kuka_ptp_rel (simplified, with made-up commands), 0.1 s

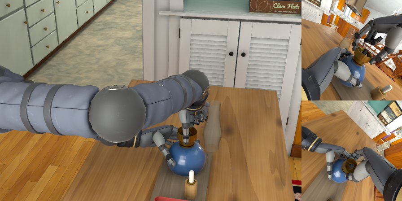R joints 112 65 -124 93 -65 41 153, 567 -333 122, 0 0 -100, 74 67 0, 48, tips 15 14 124, 24 77 125, 6 77 125, -10 40 64, -21 39 58. L joints 50 -15 -82 57 -31 -34 155, 568 -329 58, 23 -91 -34, -97 -20 -13, 96, tips 16 16 122, 21 -95 125, 4 -102 125, -12 -101 121, -28 -94 108. Torso joints 683. Base. Camera -109 -1003 719, 56 69 -46, 77 -63 0

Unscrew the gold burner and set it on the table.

R: PTP_REL {A1 -3.66, A2 -0.72, A3 4.55, A4 -3.45, A5 4.34, A6 4.69, A7 -9.92}
R: GRIP(32.2)
R: SET_thumb({thumb_x 0.2, thumb_y 1.0, thumb_z -0.6})
R: SET_index({index_x -0.1, index_y -1.4, index_z -0.2})
R: SET_middle({middle_x 0.0, middle_y -1.3, middle_z -0.2})
R: SET_ring({ring_x 0.0, ring_y 0.0, ring_z -1.8})
L: GRIP(83.9)
